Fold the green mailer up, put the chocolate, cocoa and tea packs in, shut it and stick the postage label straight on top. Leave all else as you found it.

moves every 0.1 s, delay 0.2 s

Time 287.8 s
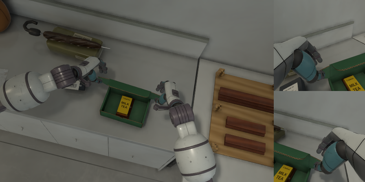C565 R554775377469592525528484595030t521532654i529583655m506583654e594754229 L484773399540592504472516405030t521467653i530417655m506417655e350756329

hold
R502512505499500501500 L501512505499500500500
R504524509t500503500i500498500m500498500 L502524509t500496500i500503500m500502500
R504531509t501502500i500499500m500499500 L503531509t500497500i500502500m500501500
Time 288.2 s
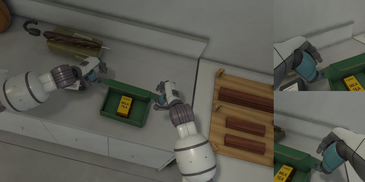C565 R554776377469592525528484595030t521532654i529583655m506583654e593755230 L484773399540592503472516405030t521467653i530417655m506417655e350756329

R504527507t501509498i500495499m500497499e496506502 L503527508500500500500t501492499i500505499m500502500e502506496
R502516503t500502500i500498500m500499500 L501516504t500498500i500502500
R500505500t500503500i500498500m500499500 L500506500t500497499i500502499
Rt501508498i500495498m500497499 Lt500502500i500499500m500502500
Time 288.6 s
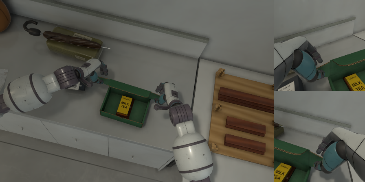C565 R555788380468592523528486595022t522538653i529580654m506581654e591758231 L485785403540592502472514405022t522462653i530421654m506419654e352759328

Rt500501500i500498500m500498500 Lt500499500i500501500
Rt500503500i500497500m500496500 Lt500497501i500503501m500505500
Rt499500501m500497501 Lm500505500
Ri500497500m500496500 Lt500496500i500505500m500505500
